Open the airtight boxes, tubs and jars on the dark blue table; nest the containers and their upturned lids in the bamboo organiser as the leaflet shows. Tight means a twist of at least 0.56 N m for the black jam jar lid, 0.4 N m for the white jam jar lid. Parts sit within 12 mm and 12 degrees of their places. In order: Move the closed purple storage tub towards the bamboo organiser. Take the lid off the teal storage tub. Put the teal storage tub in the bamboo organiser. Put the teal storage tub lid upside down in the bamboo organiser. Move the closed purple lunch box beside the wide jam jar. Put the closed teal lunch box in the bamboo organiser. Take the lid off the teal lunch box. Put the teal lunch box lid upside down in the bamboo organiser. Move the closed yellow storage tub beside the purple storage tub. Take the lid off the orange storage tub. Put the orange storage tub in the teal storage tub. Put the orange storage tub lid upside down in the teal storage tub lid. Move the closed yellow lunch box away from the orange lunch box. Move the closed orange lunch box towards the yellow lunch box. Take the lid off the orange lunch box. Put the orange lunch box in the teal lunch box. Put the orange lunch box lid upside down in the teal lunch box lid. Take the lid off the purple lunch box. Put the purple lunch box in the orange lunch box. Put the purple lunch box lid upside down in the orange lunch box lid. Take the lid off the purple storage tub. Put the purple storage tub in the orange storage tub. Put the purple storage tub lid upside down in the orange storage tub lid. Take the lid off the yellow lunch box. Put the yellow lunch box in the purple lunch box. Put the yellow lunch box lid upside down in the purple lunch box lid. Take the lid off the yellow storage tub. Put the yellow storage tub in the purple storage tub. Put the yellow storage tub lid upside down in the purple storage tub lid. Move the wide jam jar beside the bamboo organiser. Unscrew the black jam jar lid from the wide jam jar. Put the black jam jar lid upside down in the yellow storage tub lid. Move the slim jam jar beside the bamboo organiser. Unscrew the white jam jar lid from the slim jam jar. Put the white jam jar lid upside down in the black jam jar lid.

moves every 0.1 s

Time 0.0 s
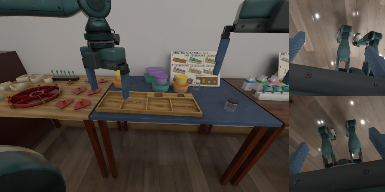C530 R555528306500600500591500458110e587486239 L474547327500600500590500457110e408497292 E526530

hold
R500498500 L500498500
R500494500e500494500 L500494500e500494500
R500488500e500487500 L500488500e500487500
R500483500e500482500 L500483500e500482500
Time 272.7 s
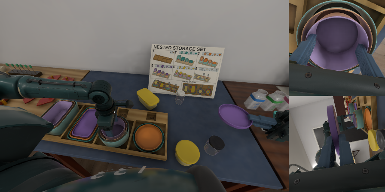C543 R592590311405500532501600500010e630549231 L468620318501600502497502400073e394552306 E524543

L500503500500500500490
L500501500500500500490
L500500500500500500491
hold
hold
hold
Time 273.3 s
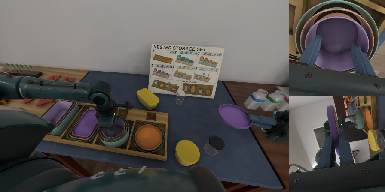C543 R592590311405500532501600500010e630549231 L468621318501600502497502400054e394552306 E524543

hold
R493501501 L500494500
R483501501 L500487500
R470501501 L500478500
R460501501 L500469500
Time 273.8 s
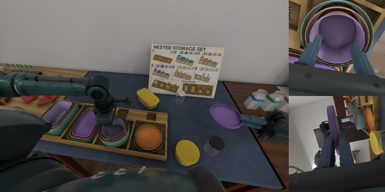C543 R582591311405500532500600500010e630549231 L468614318501600502497502400054e393550306 E524543

R450501502 L499462500
R444501502 L499458500
R441502502499500500500e496501512 L500457500
R441502502 L502458500
R441502502 L509463500
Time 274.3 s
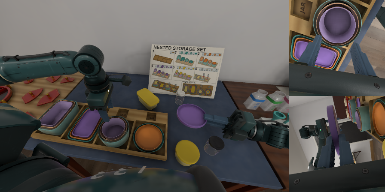C543 R551592312405501532500600500010e629550235 L468591318501600503497503400054e393545306 E524543

R441502502e496506511 L519470500499500500512e519489520
R441502502e488513523 L533480499
R442502502 L545489498
R447503502 L553496498
R455502502500500499500 L555501498499500500500
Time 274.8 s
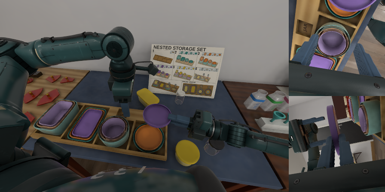C543 R520593313405501532501600499010e622558247 L490583317500600502497502400066e413541322 E524543

R467501501 L546505498
R479501501 L533507499500500500500
R490500501 L519507500
L508506500
L502504500
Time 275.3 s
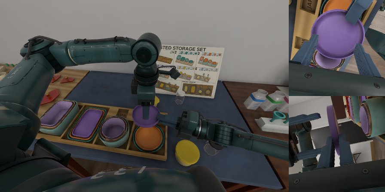C543 R512593313405501532501600499010e618562252 L503586317499600501497501400066e429542329 E524543

hold
hold
hold
L499504500
L499508499
L499511499
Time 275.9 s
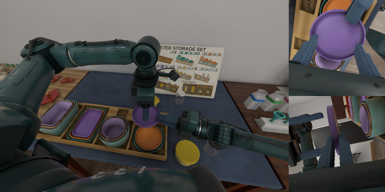C543 R512593313405501532501600499010e618562252 L503588317500600501497501400066e429543329 E524543

L499512499
L500509500
L500506500e499499500
L500503500
L500501500500500500528
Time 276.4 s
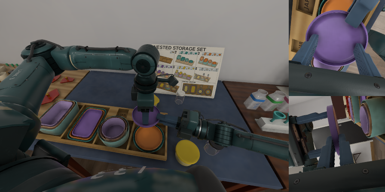C543 R512593313405501532501600499010e618562252 L503592316500600501497501400066e429544329 E524543

R500500500
hold
hold
hold
hold
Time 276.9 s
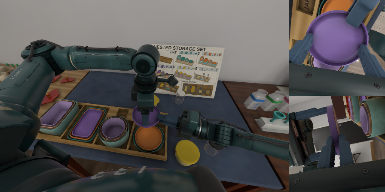C543 R512593313405501532501600499010e618562252 L503592317500600501497501400084e429544329 E524543

hold
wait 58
R500500500500500500517
hold
hold
hold
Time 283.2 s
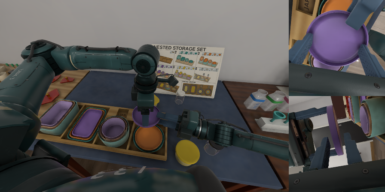C543 R512593313405501532501600499027e618562252 L503592316500600501497501400084e429544329 E524543

hold
R505500498
R512500496 L500501500
R520500493 L501506499
R526499491 L501513499
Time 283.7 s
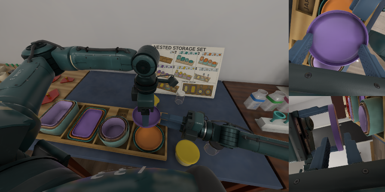C543 R517593311405501532501600499027e621560249 L503593316500600501497501400084e429545329 E524543

R524499492 L503524498
R517500494 L505534496
R508500497 L505542496
L505546496
R500500500 L504541496
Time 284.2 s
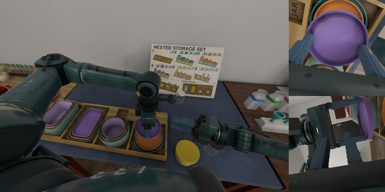C543 R525592309405501532501600500027e624557243 L505613315499600501497501400084e431555329 E524543

L503531497
L502520498
L501511499
hold
hold
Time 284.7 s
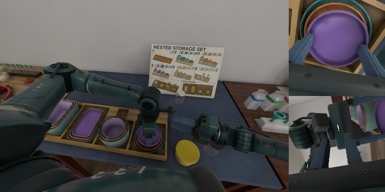C543 R525592309405501532501600499027e624557243 L506623314500600501497501400084e433560328 E524543

hold
hold
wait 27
L499505501500500499500
L499509501e497502499
L499512501500500499500e498502499
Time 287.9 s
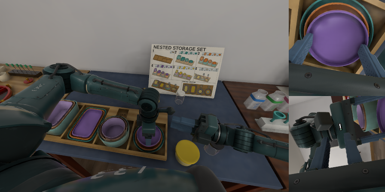C543 R525592309405501532501600499027e624557243 L506625314501600501497501400084e432561328 E524543

L500513501
L499510501
L500506500499500499490
L501502500500500499490
L500502500500500500490
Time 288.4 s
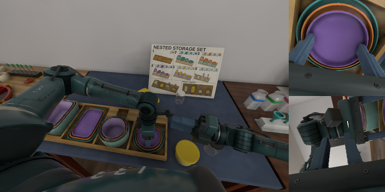C543 R525593309405501532501600500027e624557244 L506629315502600501497501400074e432562327 E524543

L500500500500500500497
hold
hold
L500500500
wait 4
R500500503505501498500 L500495500
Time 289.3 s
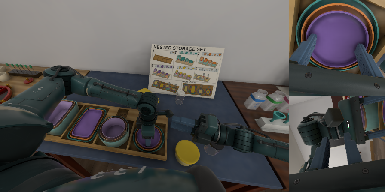C543 R525593309405501532502600501027e624557244 L506629315502600501497501400071e431562327 E524543

R500501506510503494500 L500488502500501500500
R500502510518505489500 L498481511500504500500
R499502514526506485500 L496478522500508500473
R498504518531507480500 L494478536500512501500
R499504520534507477500 L492480548500516501500
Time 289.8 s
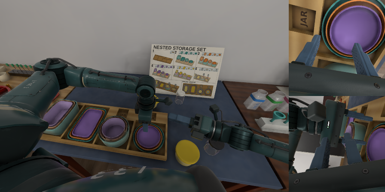C543 R524594316411510545530585542027e624562242 L504618327501600501482501402054e428556328 E524543

R499503521535506474500 L491483556500519500500
R499503521535506472500 L490487559500520500500
R499503520533505471500 L489490561501521501500e503491502
R500503520532504470500 L489492562501522501500e509490504
R500504521530503469500 L490494562501522500500
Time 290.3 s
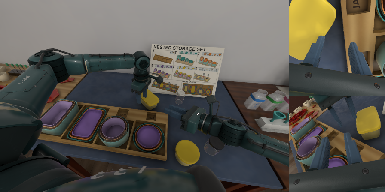C543 R524595328425520563566517574027e621568244 L498611360500600500445500416044e429550329 E524543

R500507520529502467500 L490496561501521500500
R500511520528501465500 L490497559501521501500
R500514520526501465500 L491499554501519501500
R500518520524500464500 L494504542501515500500
R500521519522499462500e482479530 L496508528501510500500
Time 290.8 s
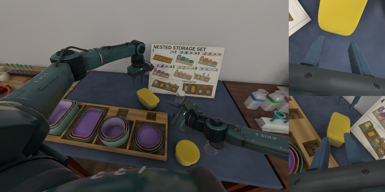C543 R524603339443530577550438561027e615564255 L494611388500600499421500439044e442551331 E524543

R500522519520498461500e477473534 L498508515502505500500
R500522519518498461500 L500507505
R499521519516498465500 L500505501501501501500
R497518519512498470500
R496515516508499478500 L500501500500500500500
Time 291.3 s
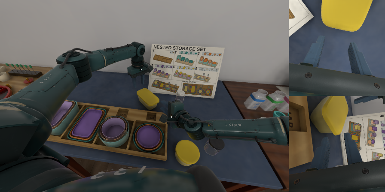C543 R522614350461536585495407537027e600553272 L493613390500600501419500442044e446552332 E524543

R495511513505499486500
R495507509
R496504506
hold
R499500501
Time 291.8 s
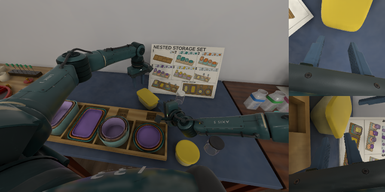C543 R520618353464537586487407534027e594554276 L493614390500600500419500441044e446552332 E524543

hold
hold
R494503506500500499500e491498505 L500507500
R489506512 L500515500
R489507513 L500518500
R492507511 L500516500
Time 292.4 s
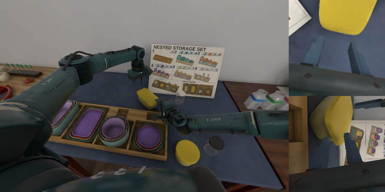C543 R517620357464537586486407534027e589555278 L493619390500600500419500441044e447555331 E524543

R494504509 L500512500
R494502507 L500508501
R497497503 L500504500
R499493501 L501501499
R499494502 L503500496
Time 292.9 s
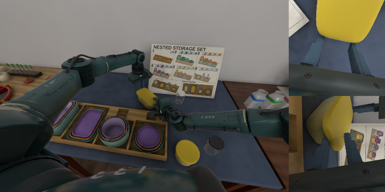C543 R514619361464537586486407534027e586556279 L493623390500600500419500441044e448557331 E524543

R498498503 L505500493
R497499504 L506500491
R495497506 L508500489500500500500
R494495509501500499500 L511500488
R493494510501500497500 L512501488
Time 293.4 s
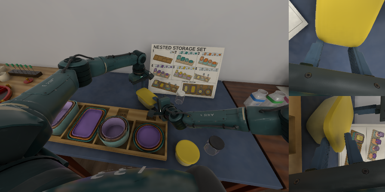C543 R514620361465539585485408536028e584554280 L494622388499600503420501440044e445556331 E524543

R492493510503501492500 L512502488
R491493510505501488500
R490492510505501487500e479492507
R491493509505500488500e486500504
R495494505504497497500e504510498 L510504491
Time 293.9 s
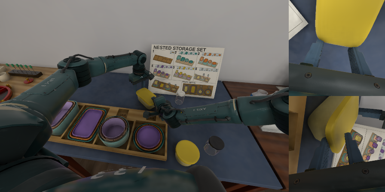C543 R513620361475546585464414536029e577548283 L494622388498600503420501440044e445556331 E524543

R497495502502494508500e522519491 L508503494
R499498502501490515500e528526487 L505502498
R498501501500487517500 L502501501
R498500500499487513500 L497501506
R499498500499488509500 L494501510
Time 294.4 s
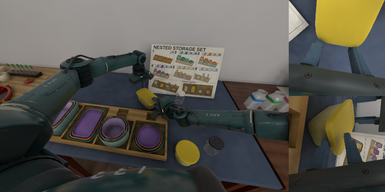C543 R513619360451540578476408532027e590559277 L494623389500600501419500441044e447557331 E524543

R499491501500493505500 L493500510
R498484503 L496499505
R496487505 L500499499
R496498505500499500473 L504500495
R498502503 L504501495
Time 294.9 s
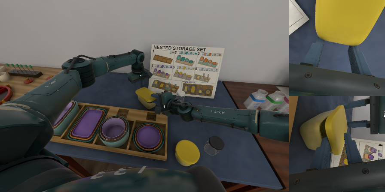C543 R512615362445538574478407530024e591559276 L493623390500600501419500441044e448557331 E524543

L501500498
R499499500
hold
hold
L500499501
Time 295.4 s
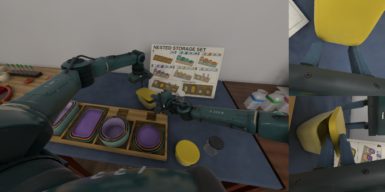C543 R511614363444536575478407529011e591560276 L494623390500600501419500441044e447557331 E524543

R500499499499500500500 L497496504
R500493499500500500500 L495493507
R501486499500500500500 L496492506
R501481500501500501500 L498491503e501492502
R500481501 L499487502
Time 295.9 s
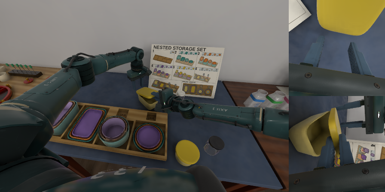C543 R511608362444534575480406528010e593557275 L492619392500600501419500441044e448555331 E524543

R500486500502500501500 L498483502
R500493500 L498486501
L499490502
L500495501
hold
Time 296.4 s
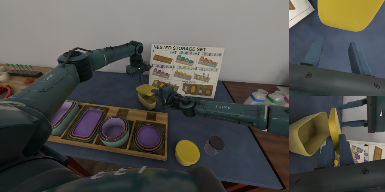C543 R511604362444532576481405526010e594555275 L491613393500600501419500441044e447552332 E524543

hold
hold
R502497495500498501500
R504493489501496502500 L501500499
R510490479502492504500 L504499494
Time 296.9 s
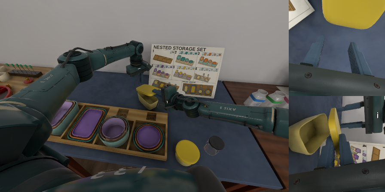C543 R512602359439530574482405524010e597556273 L492613392500600501419500441044e447552332 E524543

R514488468504487506500 L509498487500500500483
R519486457506484508500 L518498475
R523486450507481509500 L526499465500501500500
R526487446507480509500 L527503463
R527487445507480510500 L523506467e498500500
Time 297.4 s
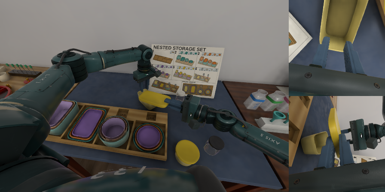C543 R525595333416513552491401509010e614577247 L503613377500600501418500442027e443552331 E524543

R523488450507481510500 L515506478
R520489457507484509500 L508505489
R515491468505488506500
R509495479503492504500 L501501499
R504497490
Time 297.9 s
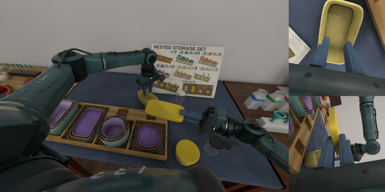C543 R534590315405498533501400499010e618585230 L506614372500600501418500442027e443552331 E524543

hold
R500500500500499500500
hold
hold
L500506500500501499500
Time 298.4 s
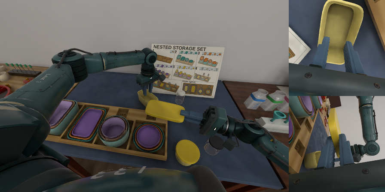C543 R534589315405498532501400499010e618585230 L506614372500600501418500442027e443552331 E524543

L500512499
L500517500
L500519500501500499500
L500515500
L500508500500500500528
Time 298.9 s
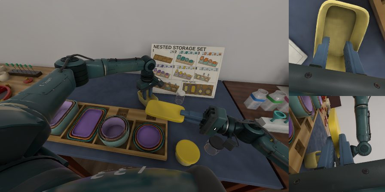C543 R534589315405498532501400499010e618585230 L506623372501600502418502443027e443556331 E524543

L501504500
hold
L500501500
hold
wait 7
L500495500
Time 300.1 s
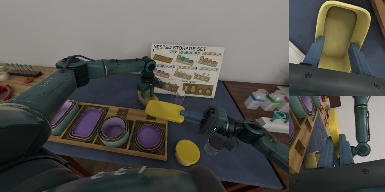C543 R534589315405498532501400499010e618585230 L507624372501600501418502443045e443556331 E524543

L500488500
L500482500
L500480500
L500482500
L500486500
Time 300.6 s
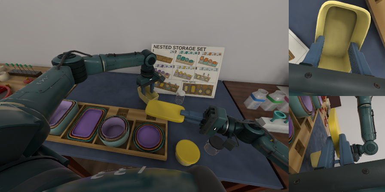C543 R534589315405498532501400499010e618585230 L507615372501600501418502443045e442553331 E524543

L500492500
hold
hold
hold
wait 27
B499497507
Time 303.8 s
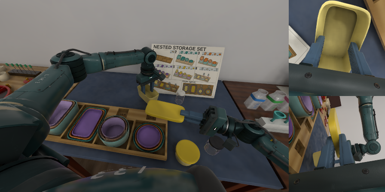C543 R534589315405498532501400499010e618585230 L507613372501600501418502443045e442552331 E524543

B498491522
B498484539
B498479552
B497477559
B497478558
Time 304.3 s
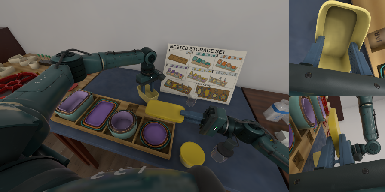C543 R534589315405498532502400499010e617585228 L506613372501600501418502443045e443552333 E524543

B497481548
B498487533
B499495515
hold
hold
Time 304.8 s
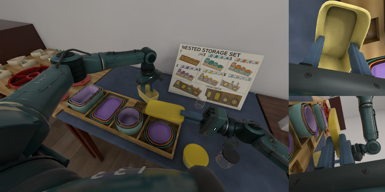C543 R534589315405498532501400499010e618585230 L507613372501600501418502443045e442552331 E524543

hold
hold
hold
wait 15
R500499500494500502500 L498496500500499500500
R500499500486500505500 L495491500500497500500
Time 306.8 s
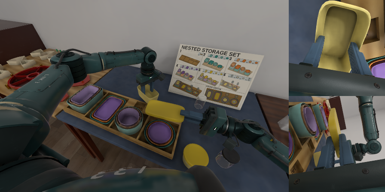C543 R534589315405498532503400503010e618585230 L506613372501600501418502442045e441552331 E524543

R500497500476500508500 L486487500500490500500
R500496500467500511500 L475486500500483500500
R500496500459499513500 L462486500499474499500
R500495500455499515500 L451488500499467499500
R500495500453500516500 L445491500499463500500
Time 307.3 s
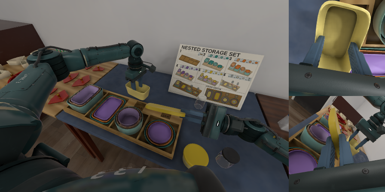C543 R534587315405499531522426563010e621578232 L489606372502600501447502415045e426549328 E524543

R500495500453500516500 L443492500499461500500e458493483
R500496500453500515500 L442493500499460500500
R500498500453499515500 L441493500499460499500
R500500500453500516500 L441493500499460499500
R500502500453500516500 L442493500499461500500
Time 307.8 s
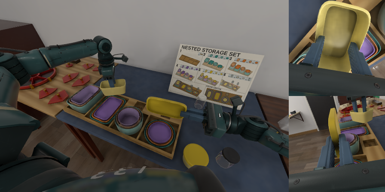C543 R534586315405499532531512594010e624569235 L457601372503600502521501402045e404547316 E524543

R500503500453500516500 L442495499498461500500
R500504500453500516500 L442496500498460500500
R500505500453500515500 L444498500499462500500
R500505500454500515500 L449501500499466500500
R500504500457500514500 L459503500499473500500
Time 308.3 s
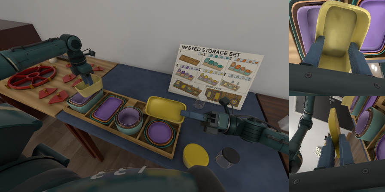C543 R534588315405500532515588545010e625562239 L426600372503600501581498441045e391546303 E524543

R500504500462500513500e499486509 L471505500500480500500
R500503500472500510500e499490507 L485506500500489500500
R500502500483500506500 L494506500500496500500
R500501500492500502500 L499503500500499500500
R500500500497500501500
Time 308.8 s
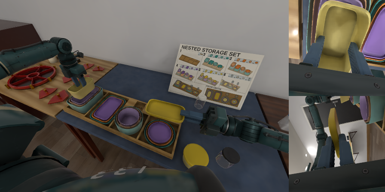C543 R534590315405500531501600501010e625557242 L418603371503600501591497458045e389546300 E524543

L500500500
hold
hold
hold
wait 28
L500506501
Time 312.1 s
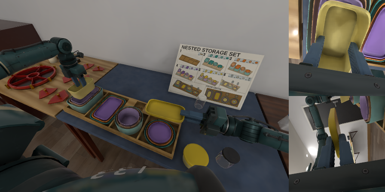C543 R533590315405500531500600500010e625557242 L418603372503600501591497458045e389546300 E524543

L500514501500500501500
L500522500
L500527500
L499527500e502501504
L499523500
